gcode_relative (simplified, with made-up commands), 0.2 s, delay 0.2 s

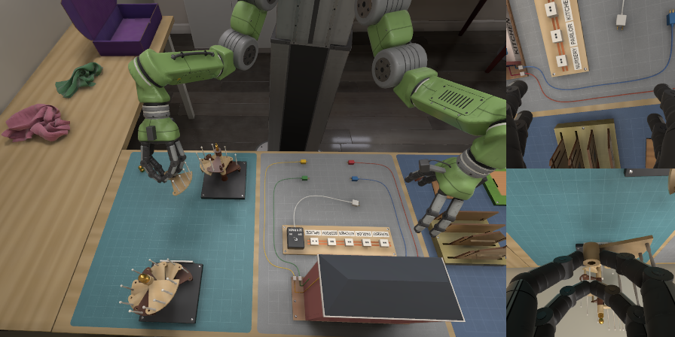R 517 -301 175, 60 13 -79, -20 98 0, 12, tips 18 -13 146, 18 15 146, -18 5 146, -18 -7 146. L 438 348 139, 13 -16 -98, -99 -1 -13, 126, tips 18 74 147, 18 -74 147, -18 -74 147, -18 74 147. Base. Camera 794 17 734, -52 -15 -84, -23 97 -3

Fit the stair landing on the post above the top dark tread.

T1 G91 G1 X-2.6 Y36.9 Z22.5 A0.2 B0.1 C-2.7 S0.2
